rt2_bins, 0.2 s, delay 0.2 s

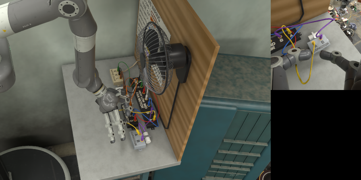R 573 -197 128, 54 -42 -73, -62 -79 0, 17, tips 0 -22 157, 30 122 159, 0 19 159, -30 122 160. Base. Camera 223 -959 1211, 30 62 -73, 93 -37 7

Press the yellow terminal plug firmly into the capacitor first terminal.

0 134 124 118 128 128 128 222 128 128 128 128 128 128 128 128 128 128 128 128 128 128 128
